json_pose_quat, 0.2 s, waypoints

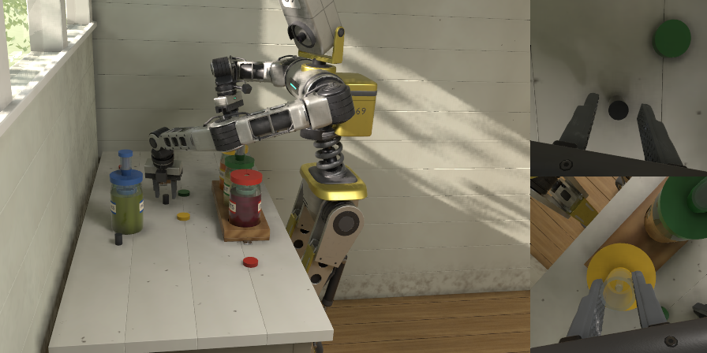R 263 -137 232, -21 15 -97, 55 83 0, 29. L 487 -92 34, -6 -25 -97, -97 24 0, 43. Base. Camera 517 1670 750, -19 -92 -34, -98 18 5
{"right": {"position": [0.263, -0.137, 0.232], "rotation": [0.125, -0.285, -0.950, -0.040], "gripper": 0.029}, "left": {"position": [0.487, -0.092, 0.034], "rotation": [0.102, 0.613, -0.780, 0.081], "gripper": 0.043}, "base": [0.000, 0.000, 0.000]}

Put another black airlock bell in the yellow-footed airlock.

{"right": {"position": [0.263, -0.137, 0.227], "rotation": [0.126, -0.290, -0.948, -0.037], "gripper": 0.000}, "left": {"position": [0.488, -0.093, 0.034], "rotation": [0.103, 0.613, -0.779, 0.080], "gripper": 0.015}}
